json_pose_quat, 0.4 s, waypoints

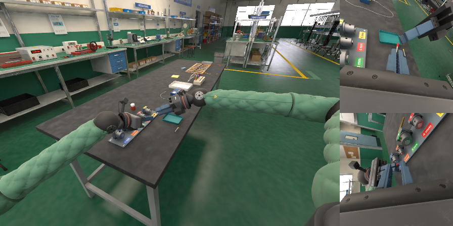R 712 -222 128, 39 84 -39, 27 -51 -82, 21. L 704 -169 107, 34 -88 -34, -89 -42 18, 3. Camera 143 -38 492, 78 -33 -53, -39 -92 0
{"right": {"position": [0.712, -0.222, 0.128], "rotation": [0.497, -0.833, -0.016, -0.242], "gripper": 0.021}, "left": {"position": [0.704, -0.169, 0.107], "rotation": [0.367, 0.717, -0.396, 0.440], "gripper": 0.003}}

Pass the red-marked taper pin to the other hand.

{"right": {"position": [0.720, -0.207, 0.119], "rotation": [0.498, -0.833, -0.010, -0.240]}, "left": {"gripper": 0.000}}
